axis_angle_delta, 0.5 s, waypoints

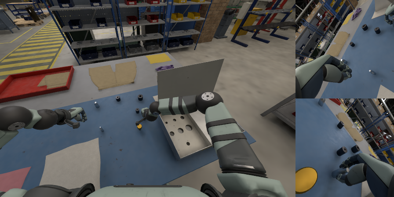R 512 26 41, 1 0 -100, 95 32 1, 15, tips 13 25 105, 20 53 105, 6 54 105, -8 34 49. L 400 352 202, 0 0 -100, -100 -1 0, 0, tips 13 -35 105, 20 -41 105, 6 -42 105, -8 -35 51. Base. Head 0 49. Camera 133 3 684, 66 0 -75, 0 -100 0

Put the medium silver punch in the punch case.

right position: 0.0 0.0 3.0; gripper: 0.0; thumb: 0.1 1.1 -0.3; index: -0.1 -0.4 -0.1; middle: 0.0 -0.5 -0.3; ring: 0.0 0.1 -0.2
left position: 0.0 0.0 0.0; thumb: 0.0 -0.4 -0.1; index: -0.1 0.2 -0.1; middle: 0.0 0.3 -0.1; ring: 0.0 0.0 0.0
base: 0.0 0.0 0.0
